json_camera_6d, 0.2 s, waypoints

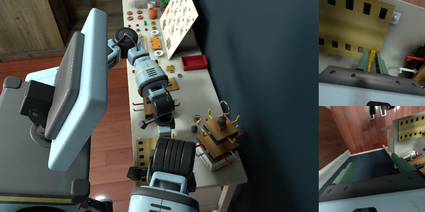R 36 234 666, 4 66 75, -13 -74 66, 110. L 19 137 1157, 3 66 75, -13 -74 66, 23. Base. Camera 1837, -3 -66 -75
{"right": {"position": [0.036, 0.234, 0.666], "rotation": [-0.991, 0.118, -0.058, -0.127, -0.740, 0.660], "gripper": 0.110}, "left": {"position": [0.019, 0.137, 1.157], "rotation": [-0.992, 0.115, -0.060, -0.125, -0.739, 0.662], "gripper": 0.023}, "base": [0.000, 0.000, 0.000]}

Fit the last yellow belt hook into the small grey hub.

{"right": {"position": [0.036, 0.234, 0.666], "rotation": [-0.991, 0.118, -0.058, -0.127, -0.740, 0.660], "gripper": 0.110}, "left": {"position": [0.019, 0.136, 1.156], "rotation": [-0.991, 0.119, -0.055, -0.125, -0.737, 0.664], "gripper": 0.003}, "base": [0.000, 0.000, 0.000]}
